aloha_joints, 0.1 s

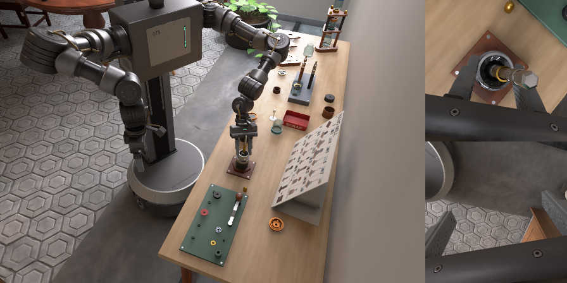R joints -52 136 39 119 -58 13 101, 458 -358 961, 0 0 -100, 83 -56 0, 110. L joints 85 17 -109 96 -47 -28 -50, 589 47 823, 43 -26 -86, -52 -85 0, 43. Torso joints 715. Base. Camera 1163 -645 1764, -53 47 -70, 64 77 3
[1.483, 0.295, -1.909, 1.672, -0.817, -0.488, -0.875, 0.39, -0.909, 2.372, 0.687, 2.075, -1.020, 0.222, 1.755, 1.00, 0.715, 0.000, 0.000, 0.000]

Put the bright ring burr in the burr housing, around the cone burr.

[1.490, 0.289, -1.934, 1.670, -0.795, -0.484, -0.871, 0.33, -0.908, 2.372, 0.688, 2.076, -1.020, 0.223, 1.756, 1.00, 0.714, 0.000, 0.000, 0.000]
